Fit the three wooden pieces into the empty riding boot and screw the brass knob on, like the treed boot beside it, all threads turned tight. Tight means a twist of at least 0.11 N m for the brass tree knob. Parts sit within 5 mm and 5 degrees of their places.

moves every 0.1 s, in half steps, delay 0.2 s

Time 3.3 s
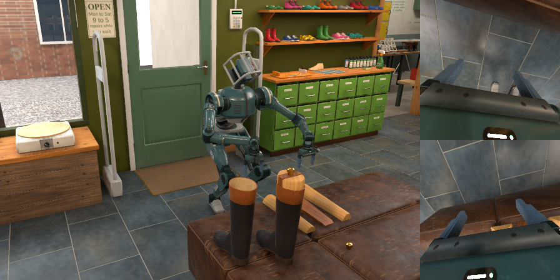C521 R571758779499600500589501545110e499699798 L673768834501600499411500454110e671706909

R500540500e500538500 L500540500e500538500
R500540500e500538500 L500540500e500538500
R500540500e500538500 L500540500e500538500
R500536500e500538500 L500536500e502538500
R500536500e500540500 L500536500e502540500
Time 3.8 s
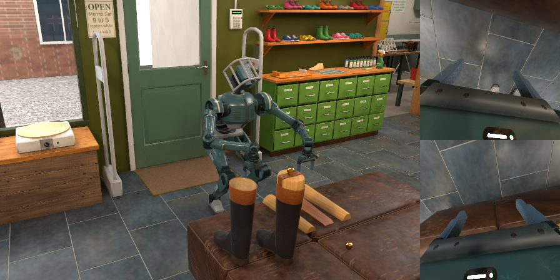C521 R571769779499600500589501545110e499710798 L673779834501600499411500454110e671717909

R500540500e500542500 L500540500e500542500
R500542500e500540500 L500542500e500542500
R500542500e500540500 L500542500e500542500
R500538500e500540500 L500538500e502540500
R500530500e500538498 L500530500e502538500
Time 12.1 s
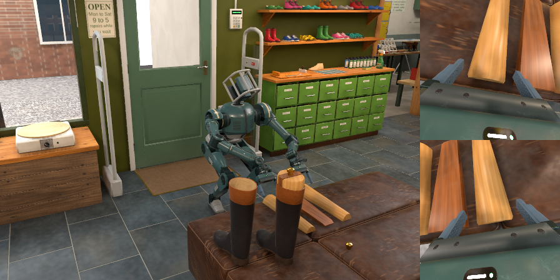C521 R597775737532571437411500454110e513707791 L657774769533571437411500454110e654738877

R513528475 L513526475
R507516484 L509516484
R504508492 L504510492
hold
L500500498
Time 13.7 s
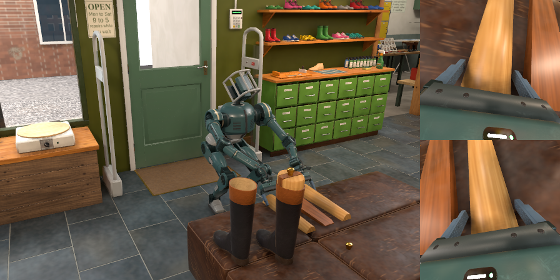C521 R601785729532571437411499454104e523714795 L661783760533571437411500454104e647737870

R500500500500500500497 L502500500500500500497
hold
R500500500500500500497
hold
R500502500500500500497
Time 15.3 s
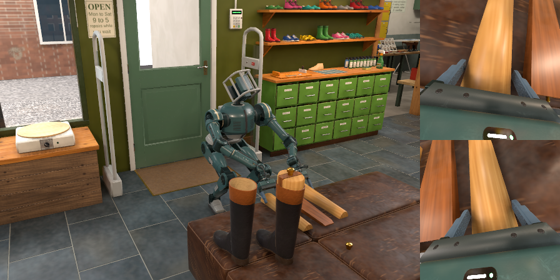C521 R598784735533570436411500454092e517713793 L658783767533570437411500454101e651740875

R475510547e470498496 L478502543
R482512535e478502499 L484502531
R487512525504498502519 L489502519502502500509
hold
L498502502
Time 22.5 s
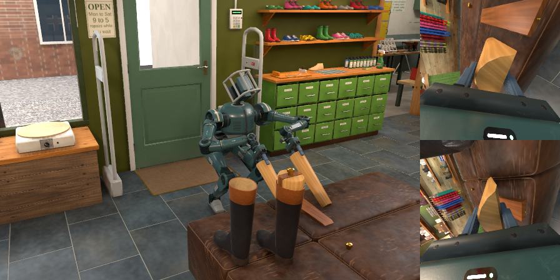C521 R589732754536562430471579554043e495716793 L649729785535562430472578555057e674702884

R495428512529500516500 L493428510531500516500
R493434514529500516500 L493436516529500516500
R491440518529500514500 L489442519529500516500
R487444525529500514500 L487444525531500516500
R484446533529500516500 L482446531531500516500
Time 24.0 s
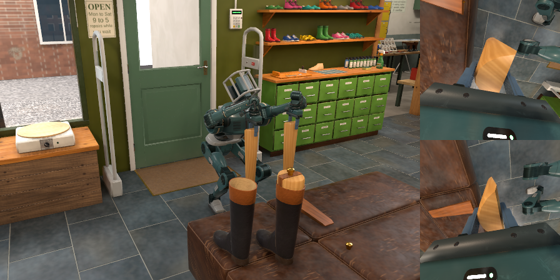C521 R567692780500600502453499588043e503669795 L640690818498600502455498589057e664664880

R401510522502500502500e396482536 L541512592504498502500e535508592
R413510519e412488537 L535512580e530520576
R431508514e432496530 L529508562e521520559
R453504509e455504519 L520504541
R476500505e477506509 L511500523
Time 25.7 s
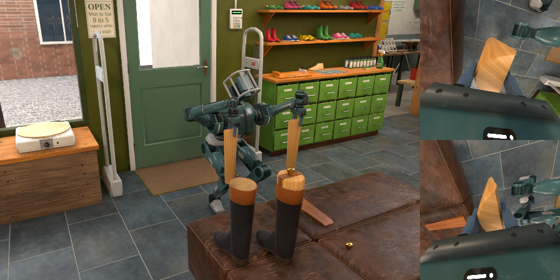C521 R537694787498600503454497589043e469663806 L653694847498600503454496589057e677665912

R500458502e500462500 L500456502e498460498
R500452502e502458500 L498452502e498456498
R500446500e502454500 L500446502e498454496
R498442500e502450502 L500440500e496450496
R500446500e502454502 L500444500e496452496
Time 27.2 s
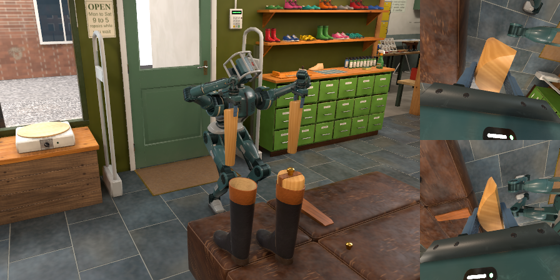C521 R537660787498600503454497589043e470631806 L653660846498600503454496589057e676632911

R498452502e500458500 L498450500e498456498
R500454502e500456500 L500452502e498456498
R500456502e500456500 L500454502e498456500
R500458502e500458500 L500456502e498458498
R498454500e502458500 L498452500e498456498
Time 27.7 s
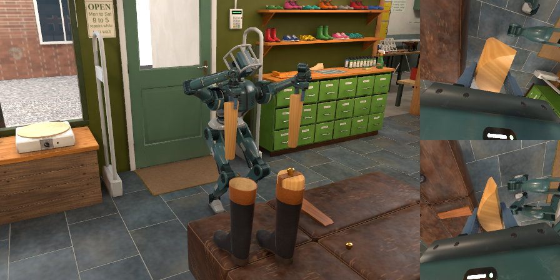C521 R537649787498600503454497589043e470619806 L653649846498600503454496589057e676620911

R498452500e502458500 L500452502e498456498
R500454502e502458500 L500454502e498458498
R500458502e500460500 L500456502e500460498
R500458502e500458500 L498456500e500458498
R500454500e500456500 L498454500e498456498
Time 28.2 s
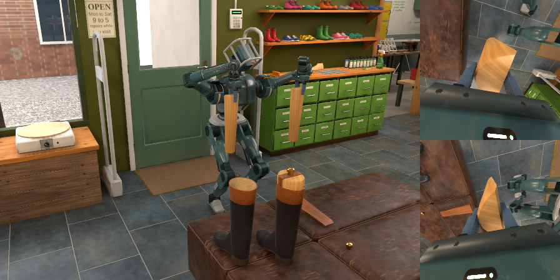C521 R537638787498600503454497589043e470608806 L653638847498600503454496589057e676609912

R500454502e500458500 L500454502e498456498
R498454502e500458500 L500452502e498456498
R498454502e500456500 L500452502e498456498
R498452500e502456500 L498452502e498454498
R500454500e502456500 L498454502e498456498
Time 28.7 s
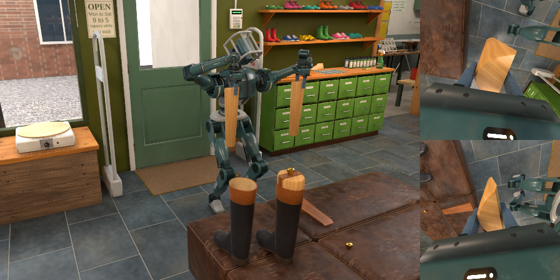C521 R537627787498600503454497589043e470597806 L653627846498600503454496589057e676598911

R500456502e500458500 L500454502e498458498
R500458502e500458500 L500454500e498458498
R500456502e500458500 L500454500e498456498
R498454502e500458500 L498454502e498456498
R498454502e500458500 L498452502e498456498
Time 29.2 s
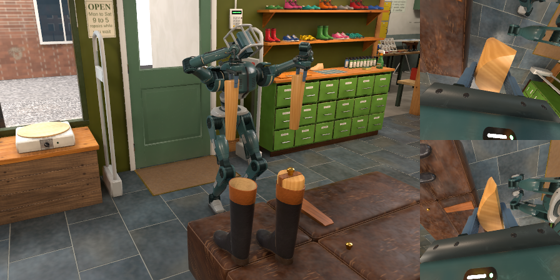C521 R537616787498600503454497589043e470585806 L653615846498600503454496589057e676586912

R500454502e502458500 L500452502e498458498
R500456500e502458500 L500456502e498460498
R500456500e500460500 L500456502e498460498
R498458502e500460500 L498458502e500460498
R498464502e498462500 L498462500e500460498
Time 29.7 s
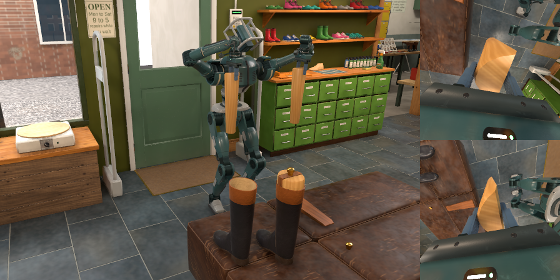C521 R537604787498600503454497589043e470574806 L653604847498600503454496589057e676575912

R500472502e498466500 L500468500e500464500
R500478502e500474500 L500474502502500500500e500474500
R500482502e500486500 L500482502e500486500
Re500494500 L498488502e500494500
Le500498500
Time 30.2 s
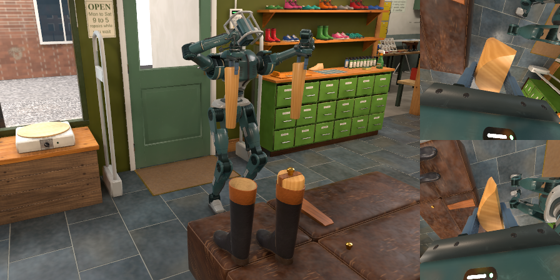C521 R537597787499600503454497589043e469565806 L653596846498600503454496589057e677566912

hold
hold
R498492502 L500490502
R498480502e500484500 L500480502e498482500
R498464500e500466500 L498462500e498464500
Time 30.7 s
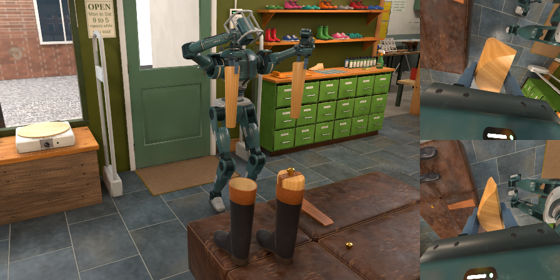C521 R537596787498600503454497589043e469565806 L653596846498600504454496589057e677566911

R500450502e502454500 L498448502e498454500
R500444502e504452500 L498442502e498452498
R500444502e504452500 L500444502e498452498
R498448502e502454500 L500448500e498454500
R498458502e500458500 L500456502e500458500
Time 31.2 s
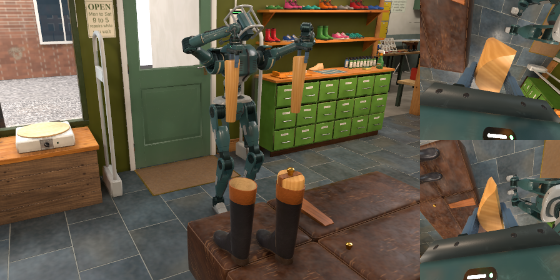C521 R537585787498600503454497589043e470556806 L653585846498600504454496589057e676557911

R498472502e498466500 L498470502e502466502
hold
hold
R500496500
hold
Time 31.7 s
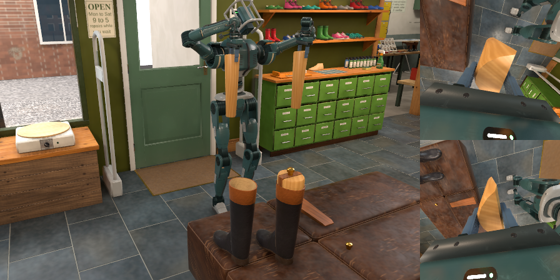C521 R537579787498600502454497589043e469547806 L653579846498600504454496589057e677548912

hold
B501499498
B504495492
B508490482
B513485471
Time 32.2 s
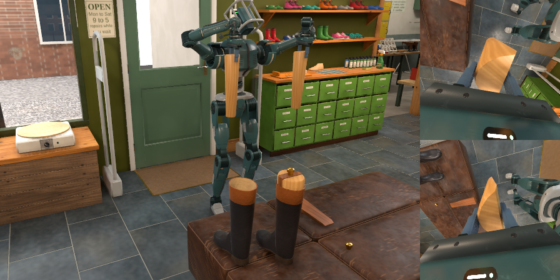C521 R536578786498600502454497589043e469547806 L653578846498600504455496589057e677548911

B517480462
B520475454
B523471447
B525467440
B527465436
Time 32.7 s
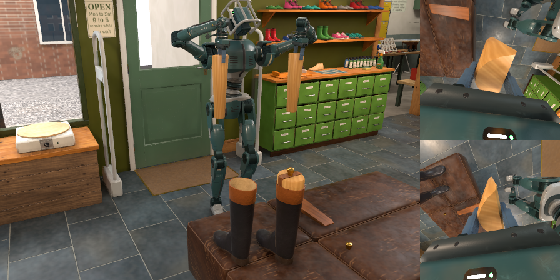C521 R515578777499600503467497594043e453547805 L638578820498600504467496594057e672548886

B529463432
B529462430
B529461430
B529462432
B528464434
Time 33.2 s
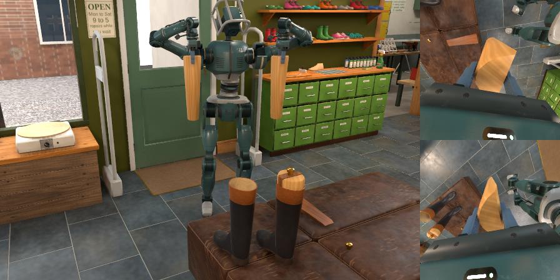C521 R471578767499600503491497600043e420547810 L602579778499600504492496600057e651548835

B526467438
B524470443
B521473450
B518477458
B514482467
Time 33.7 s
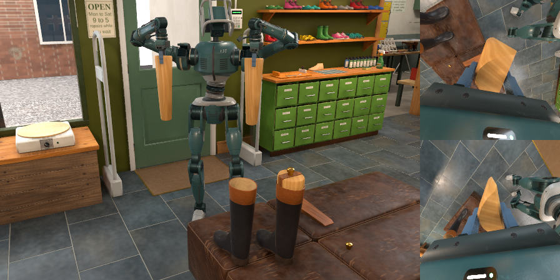C521 R430579769500600503515497599043e389547823 L559578749500600504515496599057e620548791

B510488477
B506494487
B503498496
B504498500
B509494501
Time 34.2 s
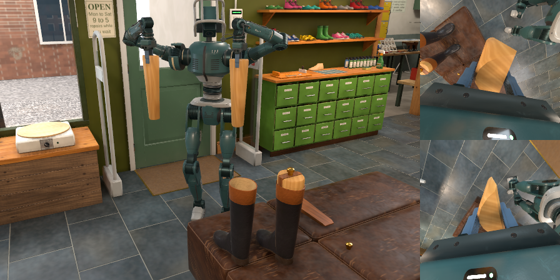C521 R413579772501600503524497597043e376547832 L540578740501600504525496597057e602548773

B516490500
B522487500
B527484501
B531482501
B536479501
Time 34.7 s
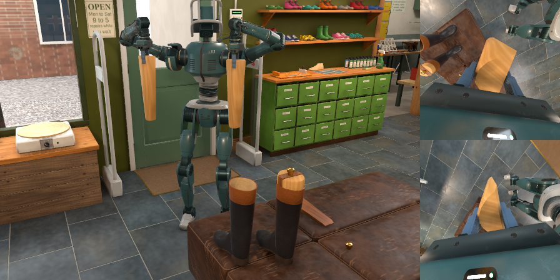C521 R408578766501600503524497597043e371547826 L534578734501600504524496597057e596548768

B541476501
B545473501
B548471501
B552469502
B555468502
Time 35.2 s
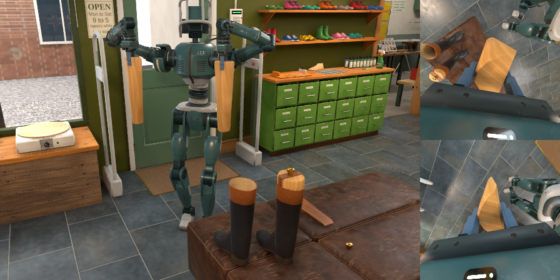C521 R390578748500600503524497597043e354547809 L517578716501600504524496597057e580548752

B557467502
B559465501
B561464502
B562463502
B562463502
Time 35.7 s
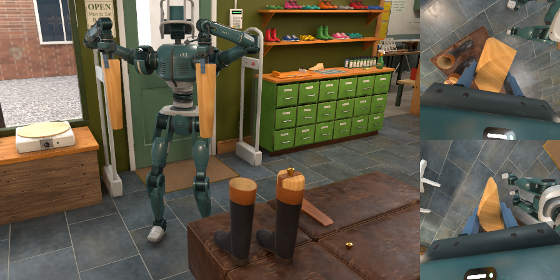C521 R366578721500600503523497597043e330547783 L493578691501600504523496597057e556548727

B562463502
B562464502
B561464501
B559465501
B557466502
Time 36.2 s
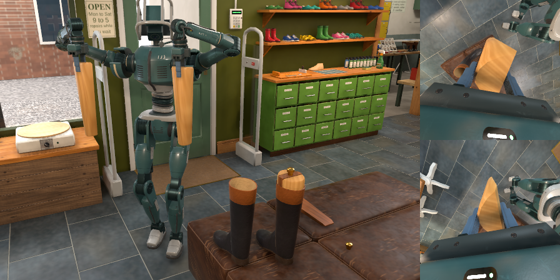C521 R339578692500600503522497597043e302547753 L466578663501600504523496597057e529548699

B554468502
B551470502
B548472501
B544474501
B540476501
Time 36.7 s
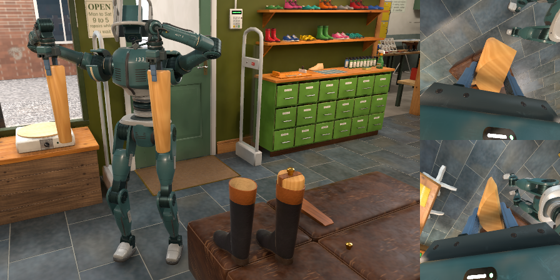C521 R315578666500600503522497598043e278547727 L442578637501600504522496597057e505548674

R502494504 B536479501
B531482501
B525485501
B520488501
B515492500
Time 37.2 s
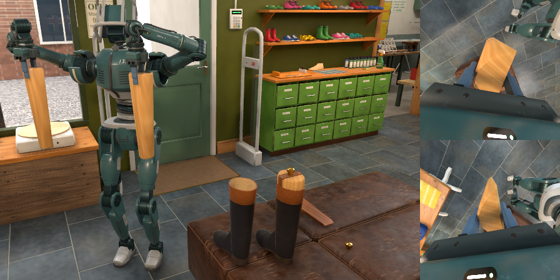C521 R299579649501600503521497598043e261547708 L427578621501600504522496598057e488548657

B509495500
B504498501
B507499508
B517500520
B530501535
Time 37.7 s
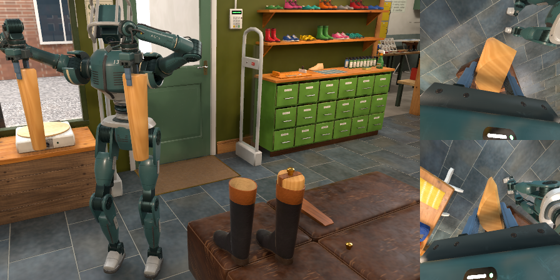C521 R295578644500600503521497598043e256547702 L423578616501600504521496598057e483548651

B542501548
B551502558
B558502566
B562503570
B563503572
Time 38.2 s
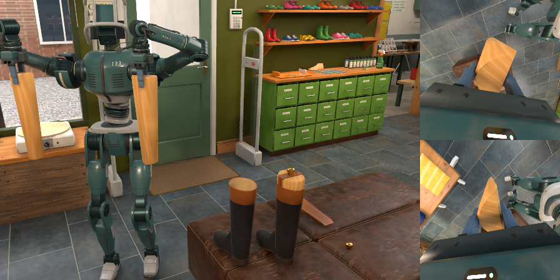C521 R307578611500600503504497600043e258547667 L438578604500600504505496600057e490548649

B561504571
B556503566
B550502558
B541502549
B531501537
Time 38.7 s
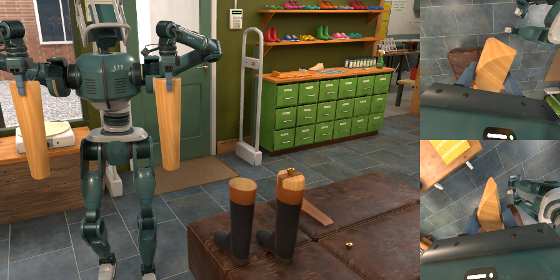C521 R338578562499600503478497598043e275547604 L465579590499600504479496598057e504548648

B519500522
hold
hold
hold
hold
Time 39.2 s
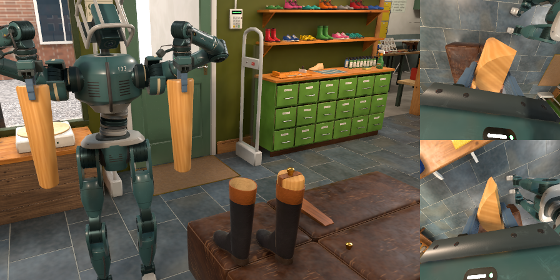C521 R351578548499600503469497595043e288547578 L476579587498600504469496595057e510548648

hold
hold
hold
L500494504
L512494503
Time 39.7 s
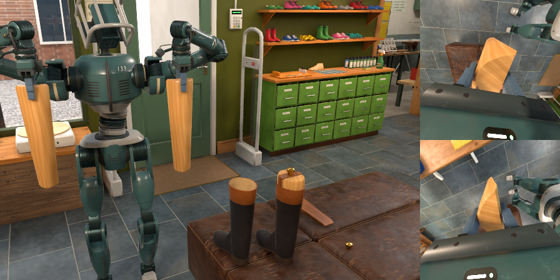C521 R351578548499600503469497595043e287547578 L475578588498600504470496595057e510548648

L526496503500498500500
L548496509500496500500e508502529
L567498512500494500500e510504535
L585498513502492500500e512512533
L597498514502492500500e512518531
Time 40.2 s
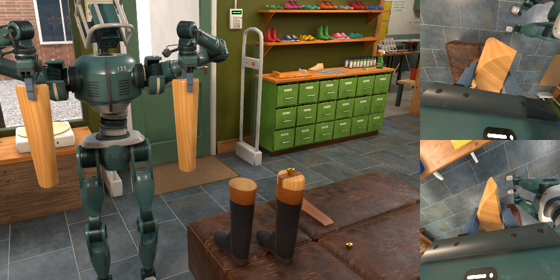C521 R351578548499600503469497595043e287547578 L483579589498600504468496595057e511549651

L601498514500492500500e510518527
L601498514500490500500e507510526
L601498516502490502500e503500520
L601498516500492502500e501500512
L601498514500492500500e500502504
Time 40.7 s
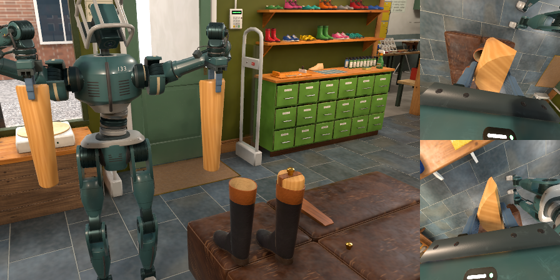C521 R351578548499600503469497595043e287547578 L510580592498600505460495591057e514553659

L599498512500492500500e498502494
L590498511500492500500e499502486
L574496510500494500500e495498488
L552494507502496500500e493494484
L532492504502496498500e495494486
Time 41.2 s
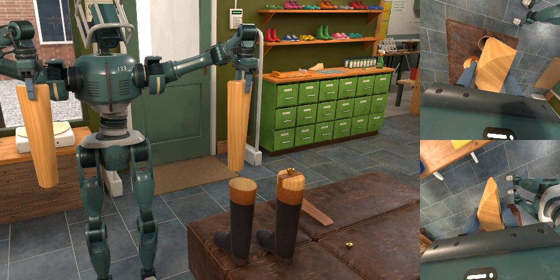C521 R351578548499600503469497595043e287547578 L537581596496600504453495588057e514554659

L512494501e496496494
L502494500500500500500e496500500
Le496498500
hold
hold
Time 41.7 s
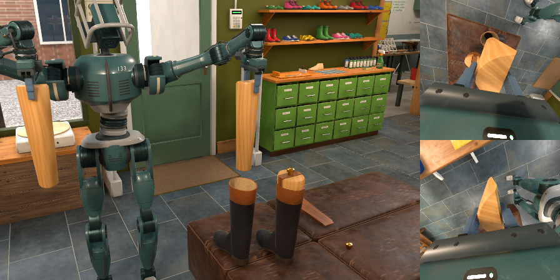C521 R351578548499600503469497595043e287547578 L543582597497600505451494587057e514553657

hold
hold
hold
L496492502
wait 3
L500498500
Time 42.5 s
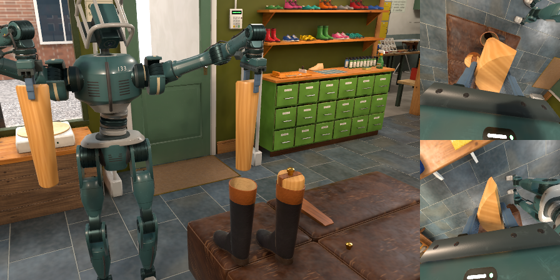C521 R351578548499600503469497595043e287547578 L543581597497600505451494587057e513553657

L500506498
L500524498
L498540498
L500560498500500502500
L500574500
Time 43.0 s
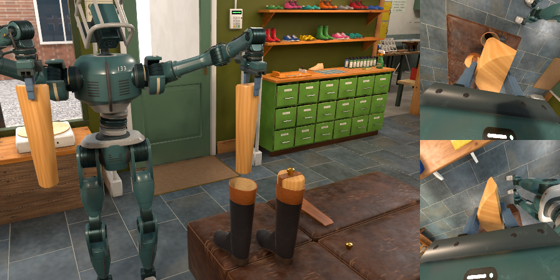C521 R351578548499600503469497595043e287547578 L543586596497600505451494587057e514554657

L498586502e509530519
L498590502e507526512
L498590502e506526508
L498590502e506528502
L498592502e504524500
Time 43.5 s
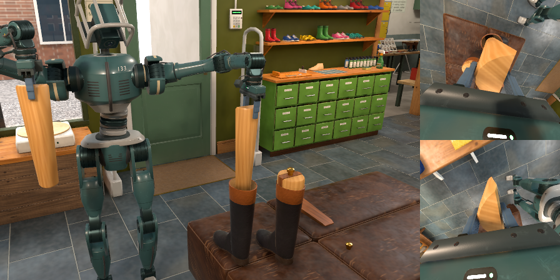C521 R351578548499600503469497595043e287547578 L543610595497600504451495587057e517563662

L498592502e502522498
L498590502e503524490
L498590500e501522486
L500592500e499520484
L500590502e499522478
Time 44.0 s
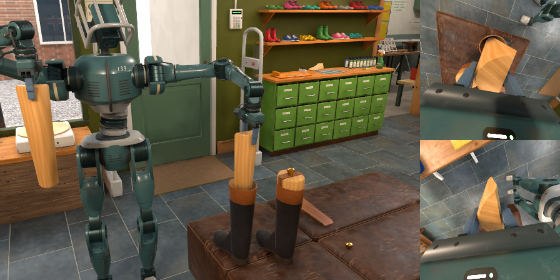C521 R351578548499600503469497595043e287547578 L543637595496600504451495587057e518571663

L498580502e497518476
L498566502
L498544502
L500524502
L500506500
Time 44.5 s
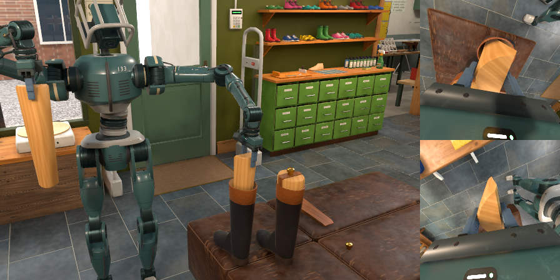C521 R351578548499600503469497595043e288547578 L543661595496600504451495587057e518577657

hold
hold
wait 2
L498500502
L498510502
L500524502500502500500
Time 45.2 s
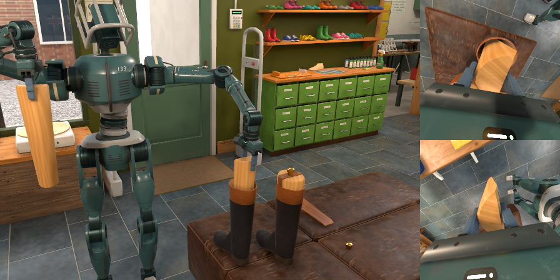C521 R351578548499600503469497595043e288547578 L543663595496600504451494587057e518578656

L500534502
L500546502
L500552500
L500550500
L500546498e492522471
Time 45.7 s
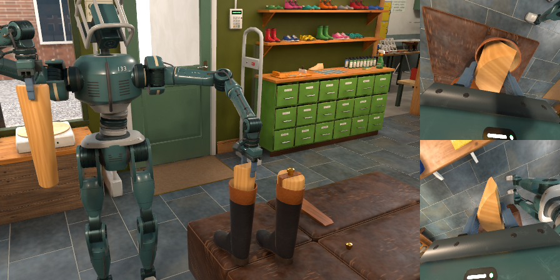C521 R351578548499600503469497595043e288547578 L543672595496600504452495588057e517582653

L500536500e491514477
L498524500
L498510500
L500502500
hold
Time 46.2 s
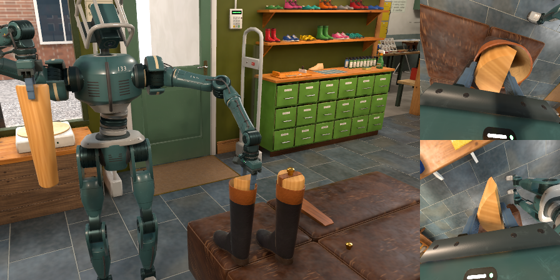C521 R351578548499600503469497595043e287547578 L544685595497600504452495588057e515588647

hold
L500494500
hold
hold
hold
L500500500500500500514
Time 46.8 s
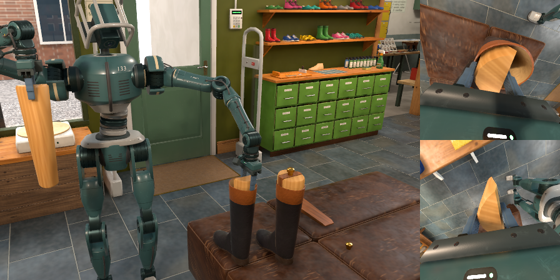C521 R351578548499600503469497595043e287547578 L544686595497600504452495588057e515589646

hold
hold
hold
hold
L500492504
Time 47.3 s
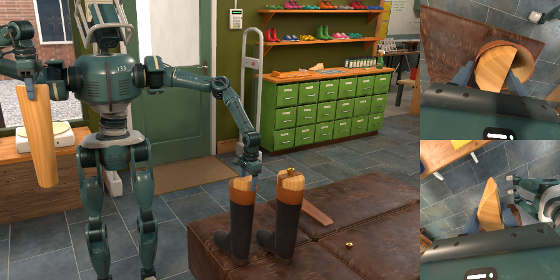C521 R351578548499600503469497595043e287547578 L544686594497600504452495588071e515589646

L498480502
L496460500500498500500
L492440500500496500500
L476430497500490500500
L456430497500482500500
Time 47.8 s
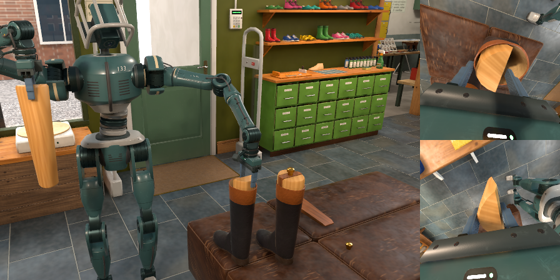C521 R351578548499600503469497595043e287547578 L543679595497600504451495587071e516586648

L432440496500472498500
L416452495500464498500
L406458495500462498500
L402460496500460498500
L400462496500458500500
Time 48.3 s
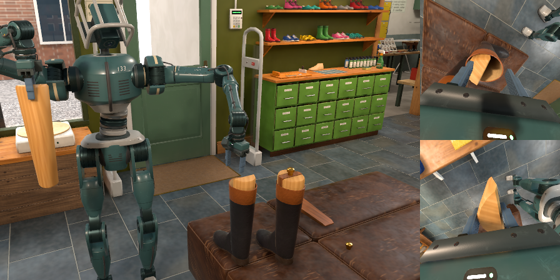C521 R351578548499600503469497595043e287547578 L526663593498600503432496573071e518578659

L400462496498458500500
L400462496500458498500
L400460494500458498500
L400460494500460498500
L402462496500460498500e494476466
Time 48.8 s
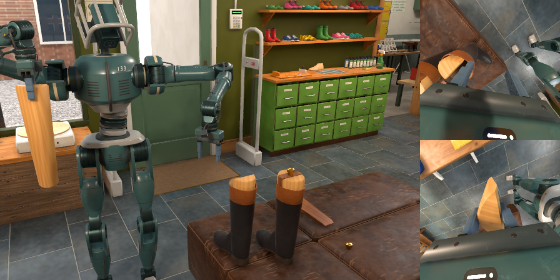C521 R351578548499600503469497595043e287547578 L499652592499600501409499542071e518575661

L410466497500462500500
L422470498500466500500
L442476497500476500500
L464484498500484500500
L482492499
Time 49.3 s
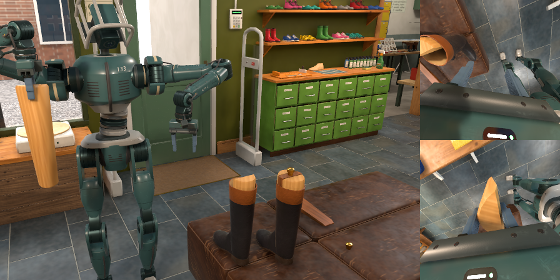C521 R351578548499600503469497595043e288547578 L475643591500600500400500509071e516570652

L494498502
hold
hold
hold
hold
hold
